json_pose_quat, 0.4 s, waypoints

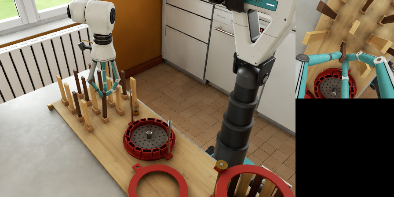R 549 -255 1043, 9 0 -100, -100 -1 -9, 3, tips 0 -13 199, 3 3 198, -4 3 197. Base. Camera 906 454 1635, -48 -61 -62, -78 63 -2
{"arm": {"position": [0.549, -0.255, 1.043], "rotation": [0.034, -0.712, 0.701, -0.033], "gripper": 0.003, "thumb": [0.000, -0.013, 0.199], "index": [0.003, 0.003, 0.198], "middle": [-0.004, 0.003, 0.197]}, "base": [0.000, 0.000, 0.000]}

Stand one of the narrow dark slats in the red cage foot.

{"arm": {"position": [0.544, -0.240, 1.099], "gripper": 0.039, "thumb": [0.000, 0.018, 0.186], "index": [-0.027, -0.016, 0.179], "middle": [0.025, -0.014, 0.179]}}
